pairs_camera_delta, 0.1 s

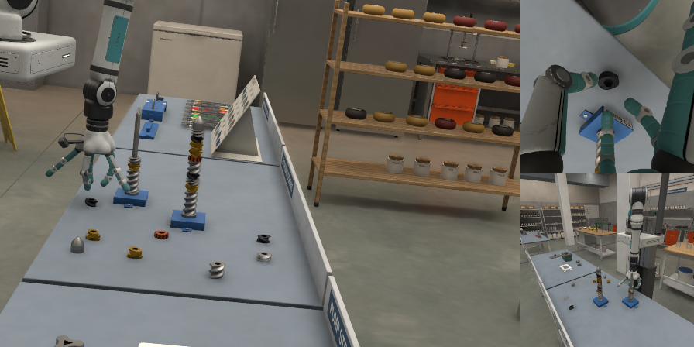R -459 25 2097, -13 96 24, 21 -21 95, 49, tips 0 -33 146, 113 -36 129, 19 26 146, -19 27 147, -111 -36 131. Base. Camera 677, 13 -96 -25

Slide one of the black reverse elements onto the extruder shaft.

position x=-1 y=+4 z=+2 rotation rx=+0.4 ry=+0.2 rz=+0.1 grip=+1 thumb thumb_x=+0 thumb_y=+1 thumb_z=+0 index index_x=+0 index_y=+0 index_z=+0 middle middle_x=+0 middle_y=+1 middle_z=+0 ring ring_x=+0 ring_y=+0 ring_z=+0 little little_x=-2 little_y=-1 little_z=-2 | base forward=+0 left=+0 turn_left=+0.0
